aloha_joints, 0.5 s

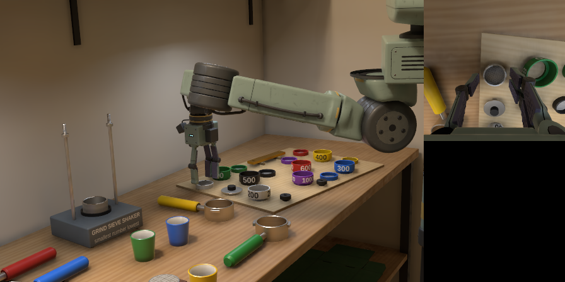R joints -20 105 97 98 76 81 -49, 688 -252 43, 0 0 -100, -45 -89 -1, 61. Torso joints 607. Base. Camera 278 1260 509, 24 -94 -23, -97 -23 -5
[-0.343, 1.840, 1.699, 1.703, 1.323, 1.415, -0.857, 0.51, 0.607, 0.000, 0.000, 0.000]

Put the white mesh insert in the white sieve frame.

[-0.341, 1.827, 1.715, 1.709, 1.339, 1.400, -0.862, 0.35, 0.607, 0.000, 0.000, 0.000]
